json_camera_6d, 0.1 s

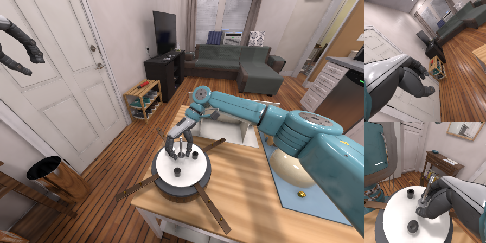R -4 121 446, 9 97 23, -97 14 -19, 30, tips 15 24 124, 21 69 125, 4 69 125. L -387 -148 310, -1 52 86, 5 86 -51, 33, tips 15 -23 124, 21 -71 125, 4 -71 125. Base. Head 0 39. Camera 544, 0 -78 -63
{"right": {"position": [-0.004, 0.121, 0.446], "rotation": [0.211, 0.208, -0.955, -0.973, 0.135, -0.185], "gripper": 0.030, "thumb": [0.015, 0.024, 0.124], "index": [0.021, 0.069, 0.125], "middle": [0.004, 0.069, 0.125]}, "left": {"position": [-0.387, -0.148, 0.310], "rotation": [0.999, -0.037, 0.037, 0.051, 0.856, -0.515], "gripper": 0.033, "thumb": [0.015, -0.023, 0.124], "index": [0.021, -0.071, 0.125], "middle": [0.004, -0.071, 0.125]}, "base": [0.000, 0.000, 0.000], "head": [0.000, 0.681]}

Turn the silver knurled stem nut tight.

{"right": {"position": [-0.004, 0.122, 0.445], "rotation": [0.508, 0.131, -0.851, -0.827, 0.351, -0.439], "gripper": 0.030, "thumb": [0.015, 0.024, 0.124], "index": [0.021, 0.069, 0.125], "middle": [0.004, 0.069, 0.125]}, "left": {"position": [-0.387, -0.147, 0.310], "rotation": [0.999, -0.038, 0.036, 0.051, 0.856, -0.514], "gripper": 0.033, "thumb": [0.015, -0.022, 0.125], "index": [0.021, -0.071, 0.125], "middle": [0.004, -0.071, 0.125]}, "base": [0.000, 0.000, 0.000], "head": [-0.001, 0.682]}
